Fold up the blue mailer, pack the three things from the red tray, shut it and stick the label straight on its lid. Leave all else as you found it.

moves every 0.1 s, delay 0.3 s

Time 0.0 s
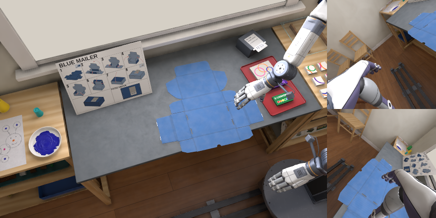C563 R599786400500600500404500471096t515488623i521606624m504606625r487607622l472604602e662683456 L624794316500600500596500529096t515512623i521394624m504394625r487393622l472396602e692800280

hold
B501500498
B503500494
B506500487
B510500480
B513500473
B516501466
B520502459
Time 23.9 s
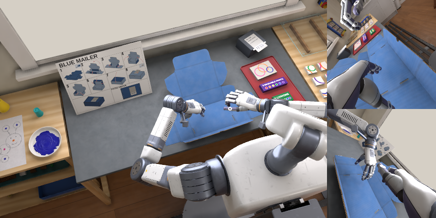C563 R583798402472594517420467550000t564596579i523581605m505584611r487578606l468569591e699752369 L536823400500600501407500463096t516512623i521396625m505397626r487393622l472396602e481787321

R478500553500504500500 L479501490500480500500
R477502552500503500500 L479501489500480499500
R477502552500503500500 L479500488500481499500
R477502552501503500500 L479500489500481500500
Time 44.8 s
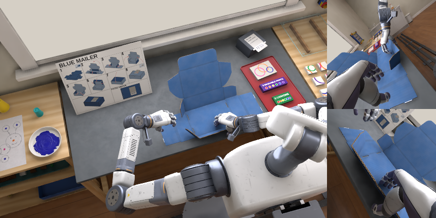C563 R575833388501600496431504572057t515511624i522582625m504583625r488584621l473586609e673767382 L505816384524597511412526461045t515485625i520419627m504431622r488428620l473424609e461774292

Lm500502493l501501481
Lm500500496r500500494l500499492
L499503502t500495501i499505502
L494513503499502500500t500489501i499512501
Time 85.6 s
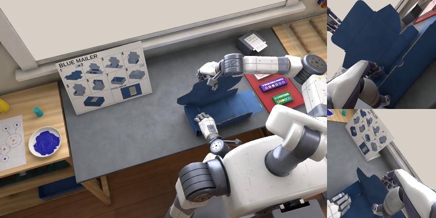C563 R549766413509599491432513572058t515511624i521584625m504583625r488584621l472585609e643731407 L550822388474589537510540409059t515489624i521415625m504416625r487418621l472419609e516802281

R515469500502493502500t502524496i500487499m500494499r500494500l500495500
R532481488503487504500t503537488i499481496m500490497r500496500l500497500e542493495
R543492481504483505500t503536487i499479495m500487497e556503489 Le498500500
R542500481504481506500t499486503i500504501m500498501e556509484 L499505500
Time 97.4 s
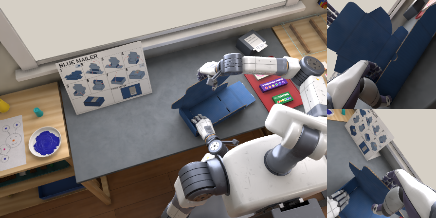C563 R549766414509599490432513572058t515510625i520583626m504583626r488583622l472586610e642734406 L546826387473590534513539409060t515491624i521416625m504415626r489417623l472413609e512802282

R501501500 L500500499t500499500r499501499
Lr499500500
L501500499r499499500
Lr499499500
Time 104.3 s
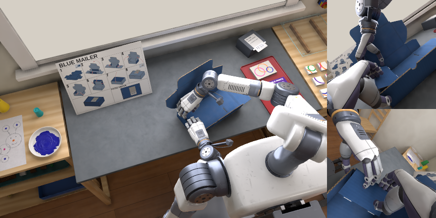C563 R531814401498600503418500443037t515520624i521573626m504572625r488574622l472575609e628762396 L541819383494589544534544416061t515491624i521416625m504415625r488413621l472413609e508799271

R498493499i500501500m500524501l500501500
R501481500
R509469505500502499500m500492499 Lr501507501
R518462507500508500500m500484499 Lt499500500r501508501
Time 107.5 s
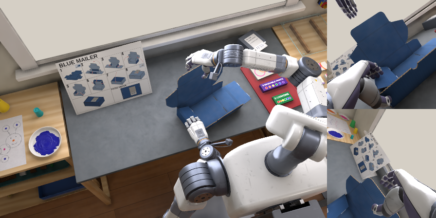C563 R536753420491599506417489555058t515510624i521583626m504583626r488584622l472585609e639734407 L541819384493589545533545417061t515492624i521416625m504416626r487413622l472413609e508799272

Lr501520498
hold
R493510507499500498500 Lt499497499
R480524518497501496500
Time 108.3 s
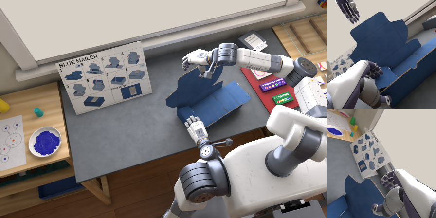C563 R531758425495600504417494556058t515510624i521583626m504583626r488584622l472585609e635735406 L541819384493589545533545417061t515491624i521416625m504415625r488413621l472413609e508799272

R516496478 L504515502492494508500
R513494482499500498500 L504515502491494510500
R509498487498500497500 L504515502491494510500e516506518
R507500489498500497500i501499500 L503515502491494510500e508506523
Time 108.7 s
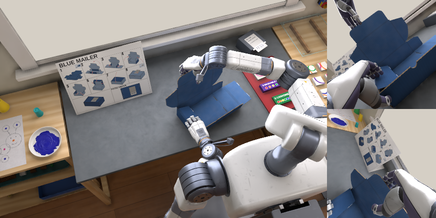C563 R532767421506600496417507556058t515510624i521584626m504583626r488584622l472585609e629738406 L541819384486589542533545417060t515491624i521416625m504415625r487414621l472413609e510800273

R507501489498500497500 L502515502492493510500r502522498e508505523
R507501489498500497500 L502515502492493510500t501497500e513505519
R506501492e503496501 L502515501492494508500e514503513
R503501496499500499500 L501516500494497503500
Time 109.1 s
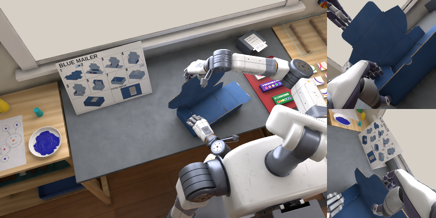C563 R536766415509599495418510556058t515510624i521584626m504583626r488584622l472585609e632737406 L541821385467588534533544417060t514491624i521416625m504415625r486414621l472413609e517802280

Ri500499499 L500517500r503522498
L500518499
L499519499t502497501r504522498
Ri499499500 L499521499
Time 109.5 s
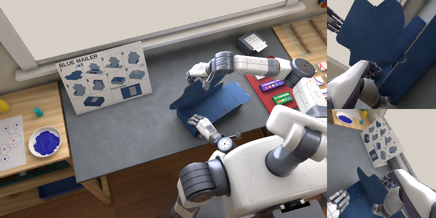C563 R539766412511599493418513556058t515510624i522583626m504583626r488584622l472585609e634736406 L542822386455585528533545417061t514491624i521416625m504415625r485414621l472413609e521804286

Lr504524498
L498519499r504524498
Lr504525498
Lr504526497
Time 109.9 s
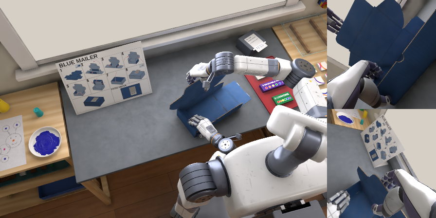C563 R539766411511599493418513556057t515510624i521583625m504583626r488584622l472585609e634736406 L542823386454584529532546417060t515490625i521416625m504415625r486413621l472413609e521804286

Ri500499501 Lt501498500
Lr504527497
hold
R498502503 Lr504528497
R497502504 L498519500
Ri501500500 Lt500498499r504529497
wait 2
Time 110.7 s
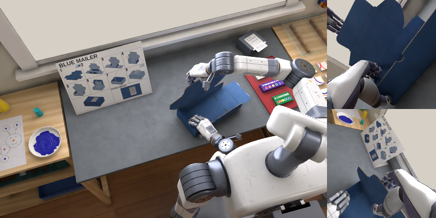C563 R539766411511599493418513556057t515510624i520582626m504583626r488584622l472585609e634736406 L542823386453584529533547418060t516491625i521416625m504415625r487412621l472413609e521804286

Lt500498500
R498499504t500506500i500495500m500495500r500494500l500495500
R494488510t500510500i500490500r500490500
R492475513t500505500i500496500m500495500r500495500l500495500
R501468500t500504500i500503500m500495500r500495500l500495500
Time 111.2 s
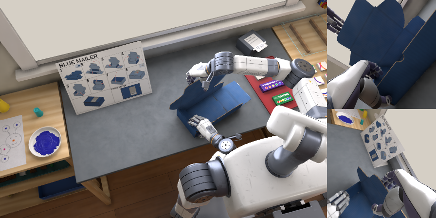C563 R538766412511599493418513556057t515511624i521583626m504583626r488584622l472585609e633736406 L542823386453583529533547418061t516491624i521416625m504415625r487413621l472413609e521804286

R515472483500498500500i500496499m500498499
R531484480501493503500t501515497i499488498m500496499
R541497486501487505500t500505499i500496499 Lt499497500
R543508495502483506500t501519495i500492498m500492499
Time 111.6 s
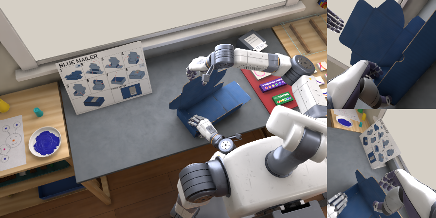C563 R538756412511599493418513555045t515518624i521579626m504576626r488575622l472578609e631731407 L542823386453583529533547418061t516491624i521416625m504415625r488413621l472413609e522804286

R537514501502481506500t499494502i500504501m500499501
R524520503502481505500t499493502
R511524503501480503500m500503501 Lt499497501
R495531501500480501500
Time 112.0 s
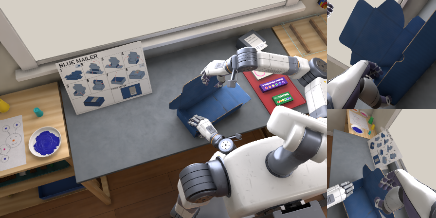C563 R554754406505600498408505540024t516531622i521569624m504571624r488574622l472576609e648734406 L542823386453583529533547418061t515491624i521416625m504415625r488413621l472413609e521804286

R484536500500480500500 Lr503529497
R477539499500479500500e484516499
R475539499500479500500
R474539498500480500500
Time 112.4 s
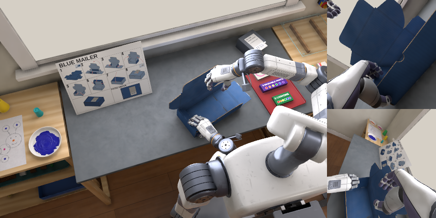C563 R557764405501600501401500513037t515521625i521573626m504573625r488574622l472576609e659742402 L542823386453583529533547418060t515491625i521416625m504415625r488412621l472413609e521804286

R474540498500480500500
R475539499500480500500
R475539498500479500500 Lt499497499
R475539498501479499500
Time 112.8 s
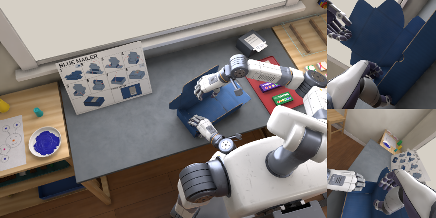C563 R548779404500600501401501484037t514521625i521573626m504573625r488574622l472576609e651748401 L542823386453583529533547418060t515491625i521416625m504415625r487412621l472413609e522803286

R475540498501480499500 Lr503529496
R479541500501484500500
R484542502500489500500
R490536504500494500500
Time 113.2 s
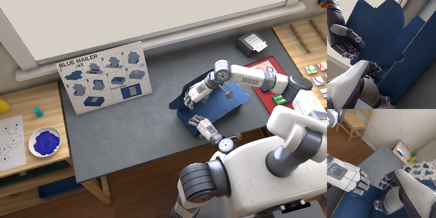C563 R538795402501600502410502456037t514521625i521573626m504573625r488574622l472576609e639755400 L542823386453583529533547418060t515491624i521416625m504415625r487412621l472413609e522804286

R494528504
R497520503
R499517503
R500514503
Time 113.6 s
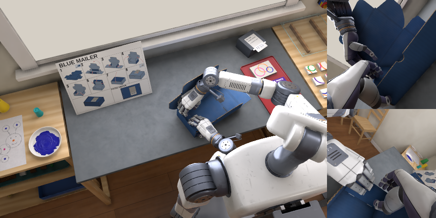C563 R533809402501600502417502444037t515521625i521573626m504573625r488574622l472576609e629761397 L542823386453583529533547418061t515491624i521416625m504415625r487413621l472413609e522803286

R500513503 Lt500497500
R501514504e501502500 Lr503529497
R502517504
R503519505 Lr503529497
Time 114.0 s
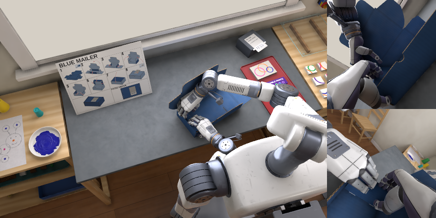C563 R532814402500600503417501444036t515521625i521572625m504573625r488574622l472576609e628763395 L542823386453583529533547418061t515491624i521416625m504415625r487413621l472413609e521803286

R503520505i500503501
hold
Ri500504502m500502501
Rm500503501
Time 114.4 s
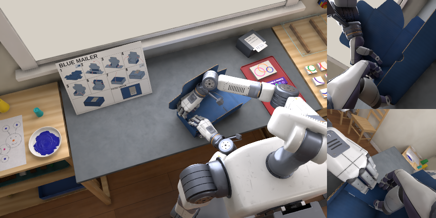C563 R532815402498600502417499444035t515521625i521571624m504572625r488574622l472576609e628763395 L542823386453583529533547418060t515490624i521416625m504415625r487412621l472413609e521804286

Ri500505503 Lt500498501r503530496
Ri500506503
Rm500503501 L498515500t500501501i500498500m500498500r504528497l501498500
Ri500507502 L499510499
Rm500502501 L500504498t499502500l500498500
R504520505i500508502 L502498496t500501499r502528496
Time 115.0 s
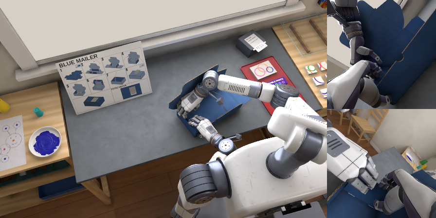C563 R532815402497600501417498444036t514521625i521570625m504573625r488574622l472576609e628764395 L542823386453583529532547418060t515490625i521416625m504415625r487412621l472413609e521804286

Ri500509502 L505488492t500501499r501525496
L508476487497501497500
L507471488497505498500t500501500r499503500
Ri500509502 L503478492495511499500r497484503e487497495
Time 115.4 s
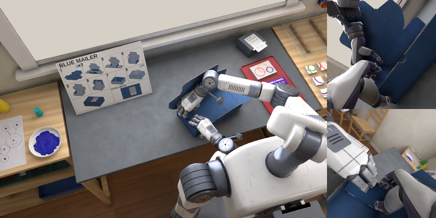C563 R532815402497600500417498444037t514521625i521571625m504574625r488574622l472576609e628764395 L543821384455585527533544416063t515492625i521414625m504413625r491426621l472411609e522804285

Rm499500501 L498491497494517500500r497479504e474497497
Ri499509502 L495498500494519500500r498483502e468496498
Rm499499500 L494501502493519499500r499488500
L495502503493519499500
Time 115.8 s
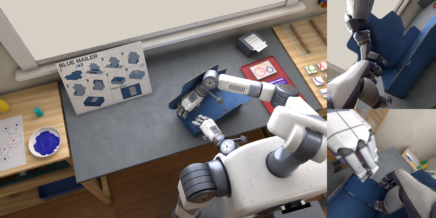C563 R532815402497600501417498444038t514521625i521572625m504575626r488574622l472576609e628764395 L546811379459587527525539411064t515493624i521414625m504413625r489430621l472411609e522803283

Ri499509501m500499500 L495502503494519499500
L494503502494519500500
Ri499509501 L493502503494519500500r500499500
L493502503493519500500
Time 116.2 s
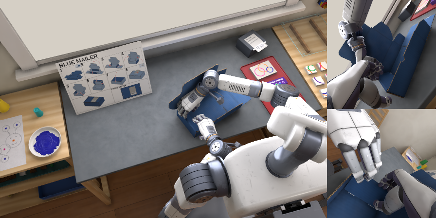C563 R532814402497600500417498444037t514521625i521572626m503574626r488574622l472576609e629763395 L544811379467590529500531405064t515493624i521414625m504413625r488414622l472411609e509802283

Rm501499500 L494502503493519499500
L494502503493519499500e461483514
Ri499510502 L495502503494519499500e461481515
L494502503494519499500
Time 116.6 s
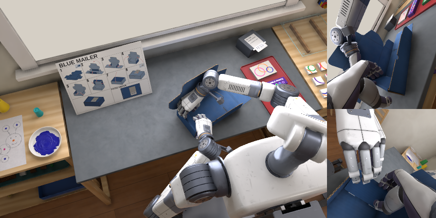C563 R532815402497600500417498444037t514521625i521572625m504574626r488574622l472576609e629764395 L543811379475592529474522406064t515493624i521414625m504413625r488413622l472411609e495798285

L494503503493519499500
L494503504493519499500
L494503504493519500500
L494503503494519500500
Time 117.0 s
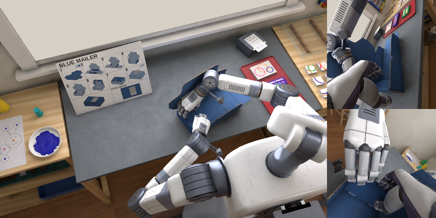C563 R532815402497600500417498444037t514521625i521573625m504573626r488574622l472576609e629763395 L542811379483595527450515415064t515493624i521414625m504413625r488413622l472411609e480790291

L493508506494517499500
L491517510495514499500
Ri498510502 L490525513496509499500
L490529513
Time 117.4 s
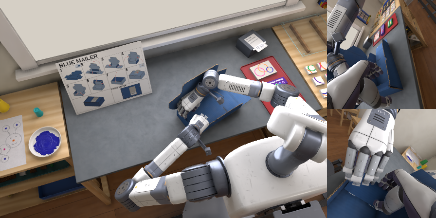C563 R532815402497600500417498444037t514521625i521573625m504573626r488574622l472576609e628763395 L540812379489597523429508430064t515493624i521414625m504413625r488413622l472411609e468781298

Ri498510501 L492524511
hold
L498505503
hold
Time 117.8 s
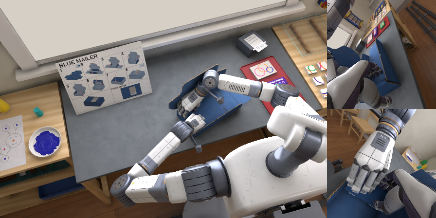C563 R532815402497600500417498444037t514521625i521573626m504573626r488574622l472576609e628763395 L537821383491598520422506438064t515493624i521414625m504413625r488413622l472411609e464777301

hold
hold
Ri499510502
L497502504
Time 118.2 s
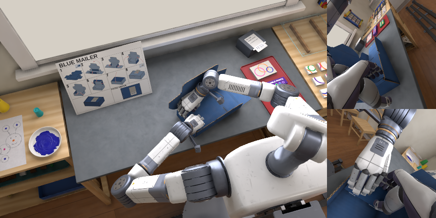C563 R532815402497600500417498444037t514521625i521573625m504573626r488574622l472576609e629764395 L537823384492598520422506438064t515493624i521414625m504413625r488413622l472411609e465778301

L496502505
hold
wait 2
L499504505t500495500i500505500m500505500r500505500l500504500
L501506507
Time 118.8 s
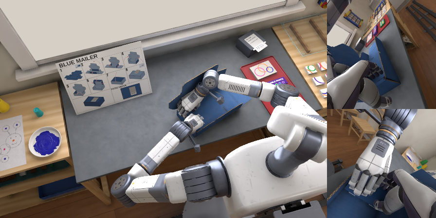C563 R532815402497600500417498444037t514521625i521573625m504573626r488574622l472576609e629764395 L536823384492598520422506438064t515493624i521414625m504413625r488413622l472411609e465778301

Ri500510502 L503508507i500505500r500505500l500503500
L503508506t500496500i500505500m500505500r500505500l500504500
L503509505t500496500i500505500m500505500r500505500l500505500
L502509504t500496500i500505500r500505500
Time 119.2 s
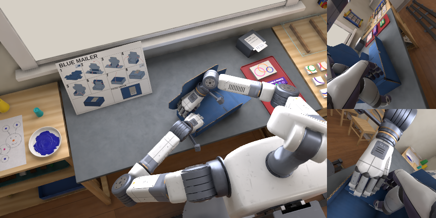C563 R532815402497600500417498444037t514521625i521573625m504573626r488574622l472576609e629764395 L537824386492598520422506438056t515489624i521418625m504417625r488417622l472415609e465778302

L500510503t500496500i500505500m500504500r500505500l500504500
L499509503t500496500i500505500m500504500r500505500l500504500
L498508502t500496500i500505500m500504500r500505500l500504500
L497507501t500496500i500505500m500504500r500505500l500504500
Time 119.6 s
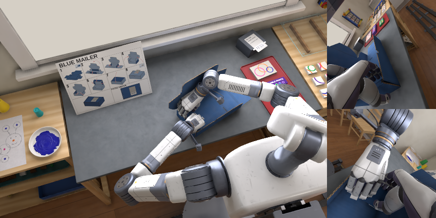C563 R532815402497600500417498444037t514521625i521573625m504573626r488574622l472576609e629764395 L539827387492598520422506438047t515485624i521424625m504422625r488423622l473420609e467780303

L496506501t500496500i500505500m500504500r500505500l500504500
Ri499509503 L496505501t500495500i500505500m500504500r500505500l500504500
L496504500t500495500i500502500m500504500r500505500l500504500
R502520503 L496503500t500495500i500499500m500504500r500505500l500505500
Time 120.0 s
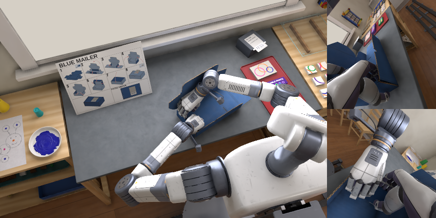C563 R532815402497600500417498444037t514521625i521573625m504573626r488574622l472576609e629764395 L538829386492598520422506438037t515480625i521430625m504427625r488429622l473425609e468781303

R501518503i499510501 L496502500t500495500m500504501r500505500l500505500
R501516502 L496502501t500495500m500504500r499500500l500505500
R500513502i499509500 L496502500t500495500m500505500r500499500l500505500
R501510502 L496502500t500492498i500504499m500502499r500502499
